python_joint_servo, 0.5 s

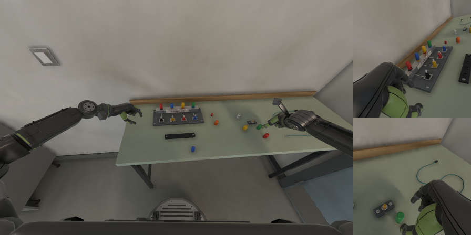R joints 53 78 -71 94 43 -49 96, 516 -503 63, 28 20 -94, 59 -81 0, 31, tips 15 15 125, 15 78 125, 6 44 74, -10 40 66, -21 39 59. L joints 57 62 -71 91 121 -35 -33, 520 218 94, 0 -45 -89, -77 57 -29, 22, tips 15 -21 124, 15 -73 125, 6 -44 74, -10 -40 66, -21 -39 60. Torso joints 474. Base. Camera 101 -1 580, 66 1 -75, 1 -100 0
right.servo_j([0.933, 1.358, -1.236, 1.642, 0.747, -0.861, 1.681])
right.gripper.move(0.031)
right.move_thumb(0.015, 0.015, 0.125)
right.move_index(0.015, 0.078, 0.125)
right.move_middle(0.006, 0.044, 0.074)
right.move_ring(-0.010, 0.040, 0.066)
right.move_little(-0.021, 0.039, 0.059)
left.servo_j([0.998, 1.085, -1.232, 1.582, 2.107, -0.619, -0.570])
left.gripper.move(0.022)
left.move_thumb(0.015, -0.021, 0.124)
left.move_index(0.015, -0.073, 0.125)
left.move_middle(0.006, -0.044, 0.074)
left.move_ring(-0.010, -0.040, 0.066)
left.move_little(-0.021, -0.039, 0.060)
torso.move(0.474)
base.move(0.000, 0.000, 0.000)

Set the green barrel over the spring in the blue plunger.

right.servo_j([0.929, 1.350, -1.236, 1.643, 0.734, -0.864, 1.692])
right.move_index(0.015, 0.079, 0.125)
right.move_little(-0.021, 0.040, 0.060)
left.servo_j([0.999, 1.085, -1.232, 1.583, 2.107, -0.619, -0.570])
left.move_ring(-0.010, -0.041, 0.065)
